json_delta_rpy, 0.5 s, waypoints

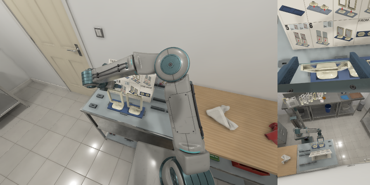R 426 461 266, 63 -3 -77, -5 -100 0, 100. Base. Camera 0 170 747, 64 16 -75, 25 -97 0

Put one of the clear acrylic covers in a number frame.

{"arm": {"position": {"x": -0.1, "y": -0.5, "z": -29.6}, "rotation": {"roll": 0.0, "pitch": 0.0, "yaw": 0.1}, "grip": 1.00}}
